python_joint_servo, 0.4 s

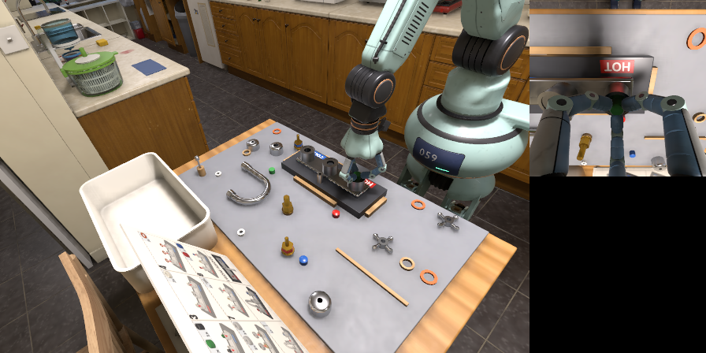R joints 9 23 122 1 30 -70, 403 -64 946, 1 0 -100, 49 87 0, 15, tips 0 -17 132, 13 7 132, -14 7 131. Torso joints 314. Base. Camera 898 259 1472, -41 -63 -66, -77 62 -12
arm.servo_j([0.153, 0.403, 2.125, 0.022, 0.526, -1.225])
arm.gripper.move(0.015)
arm.move_thumb(0.000, -0.017, 0.132)
arm.move_index(0.013, 0.007, 0.132)
arm.move_middle(-0.014, 0.007, 0.131)
torso.move(0.314)
base.move(0.000, 0.000, 0.000)

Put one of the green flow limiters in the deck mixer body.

arm.move_index(0.014, 0.008, 0.132)
arm.move_middle(-0.015, 0.007, 0.131)
